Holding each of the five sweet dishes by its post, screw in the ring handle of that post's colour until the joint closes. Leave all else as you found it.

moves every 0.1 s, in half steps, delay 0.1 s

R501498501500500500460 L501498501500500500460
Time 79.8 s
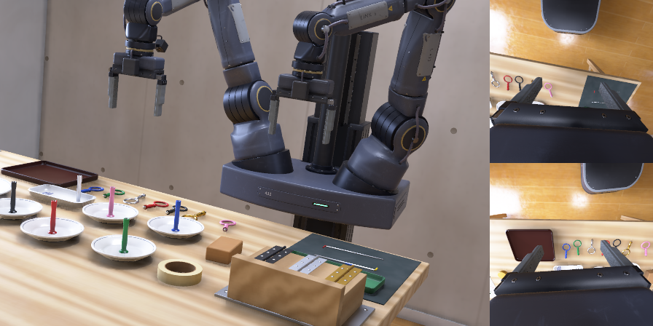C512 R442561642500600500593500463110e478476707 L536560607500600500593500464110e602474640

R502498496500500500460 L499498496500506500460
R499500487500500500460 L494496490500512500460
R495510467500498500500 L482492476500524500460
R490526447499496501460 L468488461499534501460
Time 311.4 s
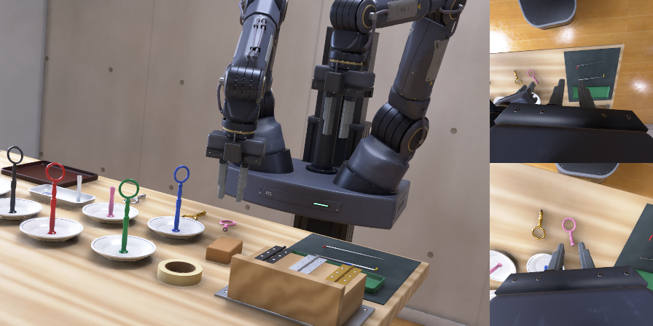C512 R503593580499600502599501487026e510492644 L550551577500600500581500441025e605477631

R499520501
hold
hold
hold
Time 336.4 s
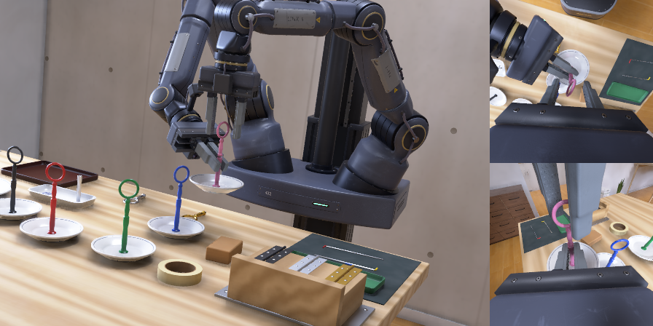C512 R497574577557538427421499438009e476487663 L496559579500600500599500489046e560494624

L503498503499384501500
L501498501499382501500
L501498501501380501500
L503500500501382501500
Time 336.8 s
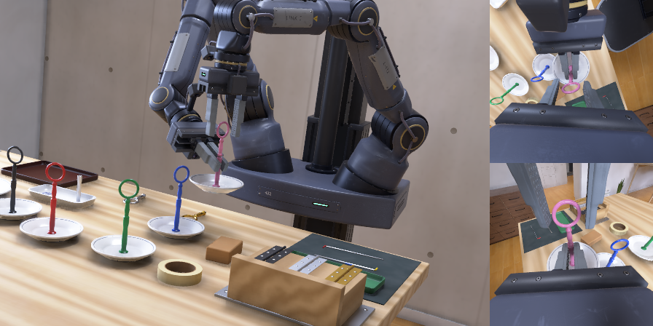C512 R497574577557538427421499438009e476487663 L496558580500600500581500558046e559493627

L501498501500384500500
L503498503500384500500
L503498503500380500460
L504500502499382501460
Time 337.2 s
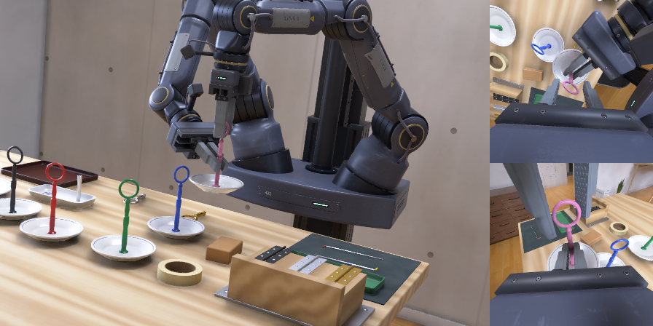C512 R497574577557538427421499438009e476487663 L496559580500600500500500600046e555494631

L501498501499410501460
L503498500500454500500
L503498500500486500463
hold
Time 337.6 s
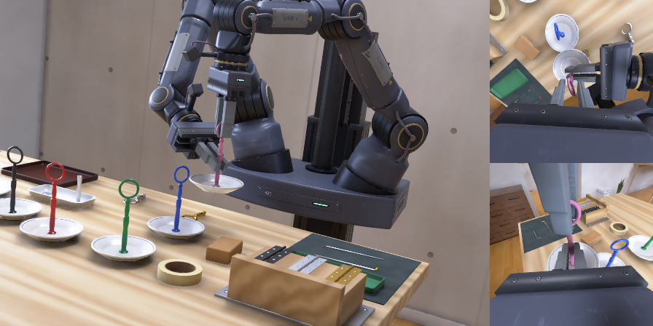C512 R497574577557538427421499438009e476487663 L496559580500600500460500592016e553494633

hold
hold
hold
hold
L501498501500546500500
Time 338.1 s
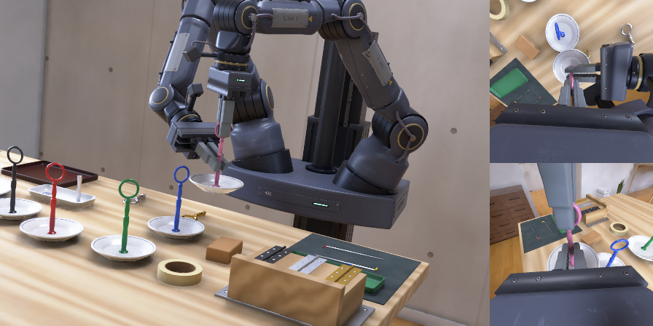C512 R497574577557538427421499438009e476487663 L496559580500600500460500592004e553494633

L501498501500594500500
L503498500500618500500
L504498502500618500500
L504498502500616500500
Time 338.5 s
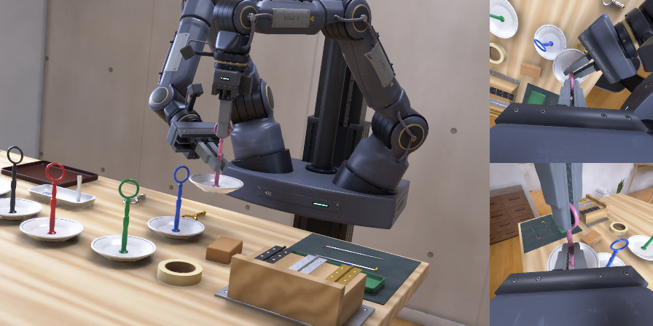C512 R497574577557538427421499438009e476487663 L496559579500600500531500595004e556493630

L503498503500616500500
L503500503500618500500
L503500503500618500500
L503498503501618499500
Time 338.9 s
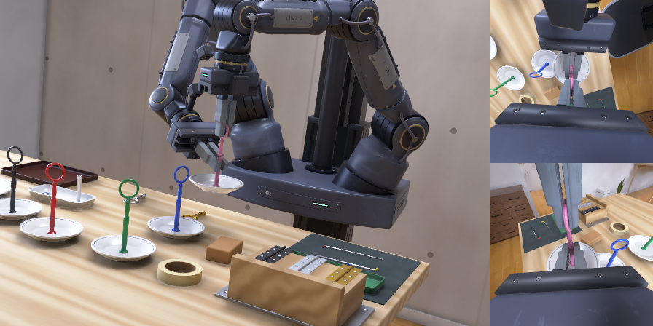C512 R497574577557538427421499438009e476487663 L496559579500600499586501551004e558493627

L503498503501618499500
L503500503501616499500
L503500503501618499500
L504498502500616497500
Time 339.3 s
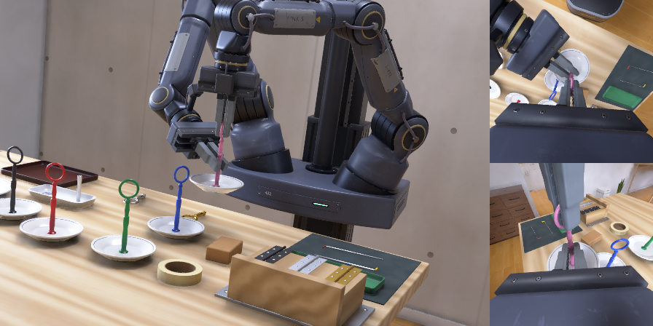C512 R497574577557538427421499438009e476487663 L496559579499600500596500471004e561494624

L504498502500618497500
L504500502501616499500
L504500502501618499500
L504500502499616499500
